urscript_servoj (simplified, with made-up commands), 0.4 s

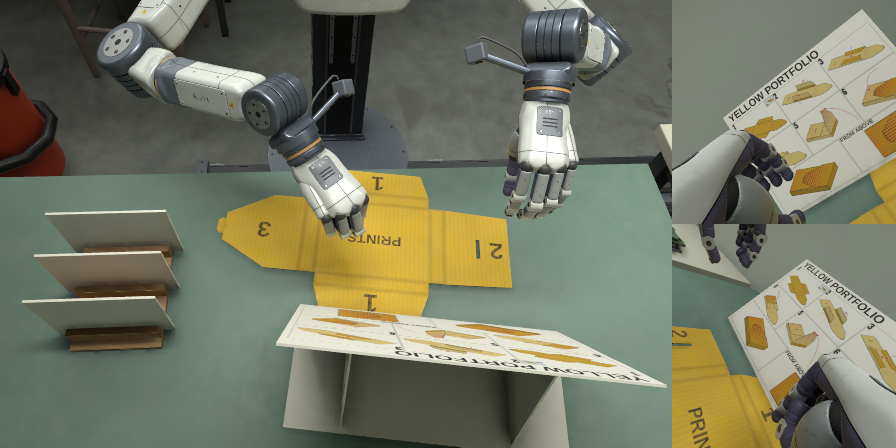R joints 71 31 -62 93 60 -58 24, 653 -35 117, 16 23 -96, 80 54 26, 0, tips 21 44 81, 17 48 125, 6 43 74, -10 40 67, -22 38 60. L joints 67 37 -41 101 42 -81 36, 666 185 203, 30 -7 -95, -94 12 -31, 32, tips 15 -22 125, 21 -68 126, 4 -70 126, -12 -70 122, -27 -73 109. Torso joints 567. Camera 1067 -108 832, -50 5 -86, 5 100 3
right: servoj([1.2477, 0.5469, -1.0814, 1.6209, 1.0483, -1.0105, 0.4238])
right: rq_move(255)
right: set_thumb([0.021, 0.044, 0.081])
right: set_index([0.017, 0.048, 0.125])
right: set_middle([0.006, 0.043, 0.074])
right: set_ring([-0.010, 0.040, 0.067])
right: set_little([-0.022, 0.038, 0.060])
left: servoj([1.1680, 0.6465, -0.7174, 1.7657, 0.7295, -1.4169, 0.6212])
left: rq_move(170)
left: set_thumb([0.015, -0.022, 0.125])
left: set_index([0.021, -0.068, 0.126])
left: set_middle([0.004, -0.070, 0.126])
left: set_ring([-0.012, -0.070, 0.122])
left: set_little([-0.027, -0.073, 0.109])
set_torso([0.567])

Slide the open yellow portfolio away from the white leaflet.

right: servoj([1.2096, 0.4270, -1.1134, 1.4191, 1.0053, -0.9006, 0.3430])
right: set_middle([0.006, 0.044, 0.075])
right: set_ring([-0.010, 0.040, 0.066])
left: servoj([1.0875, 0.5772, -0.7303, 1.6992, 0.5667, -1.0923, 0.5814])
left: rq_move(202)
left: set_thumb([0.015, -0.030, 0.124])
left: set_index([0.021, -0.063, 0.124])
left: set_middle([0.004, -0.065, 0.126])
left: set_ring([-0.013, -0.065, 0.122])
left: set_little([-0.027, -0.067, 0.109])
